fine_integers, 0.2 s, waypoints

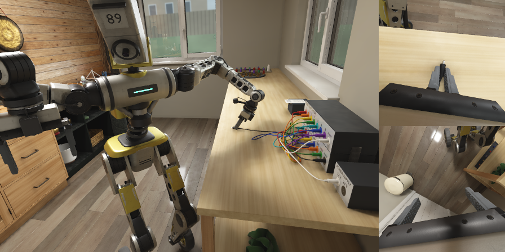R 314 -343 260, 0 0 -100, 0 100 0, 110. L 76 529 16, -41 -28 -87, -56 83 0, 12. Base. Camera 881 -295 507, -78 49 -38, 56 83 -6
31418,-34339,25985,19,31413,-2,11000,7629,52871,1629,7660,-25244,2080,1228,0,0,0

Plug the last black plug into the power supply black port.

31417,-34339,25986,19,31414,-3,11000,7627,52872,1730,7669,-25251,2078,15,3,1,-1
